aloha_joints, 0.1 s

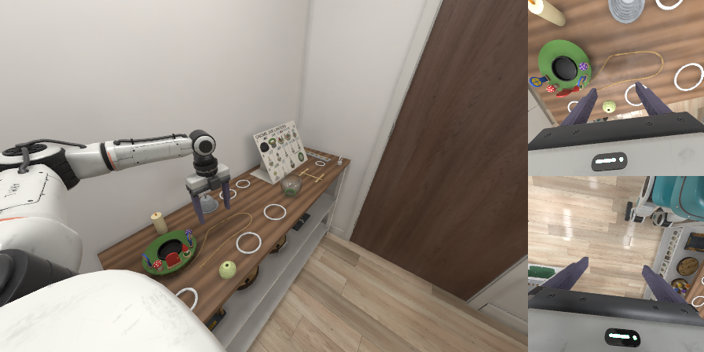R joints 153 69 -115 122 -54 107 -126, 295 -304 376, 0 0 -100, 0 100 0, 128. L joints 104 87 -107 103 90 -87 -80, 379 486 151, -1 0 -100, 99 -11 -1, 91. Torso joints 399. Base. Head 40 32. Camera 139 58 589, 65 55 -53, 64 -77 0
[1.813, 1.510, -1.866, 1.792, 1.575, -1.523, -1.397, 0.71, 2.666, 1.202, -2.010, 2.131, -0.934, 1.875, -2.197, 1.00, 0.399, 0.000, 0.000, 0.000, 0.698, 0.559]

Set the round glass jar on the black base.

[1.898, 1.355, -1.971, 1.727, 1.631, -1.479, -1.330, 0.78, 2.667, 1.202, -2.009, 2.131, -0.933, 1.877, -2.197, 1.00, 0.398, 0.000, 0.000, 0.000, 0.697, 0.559]
